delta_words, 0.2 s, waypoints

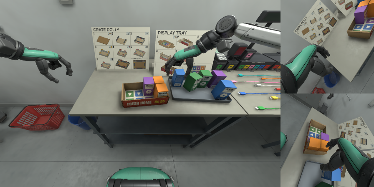R 182 277 387, -1 100 -1, -95 0 30, 68, tips 15 5 125, 24 88 125, 7 88 125, -10 40 66, -21 39 60. L -341 251 331, 0 100 0, -44 0 -90, 42, tips 15 -19 124, 24 -75 125, 7 -75 125, -10 -40 66, -21 -39 59. Base. Head 0 38. Camera 438, 0 74 68, 100 0 0

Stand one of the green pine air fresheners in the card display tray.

R right 87 down 6 away 41 cw 28 close 1t500500500i500500500m500500500r500500500l500501499 L left 1 down 1 away 1 tipaway 0t500500500i500500500m500500500r500500500l501500500 B500500500 E503500
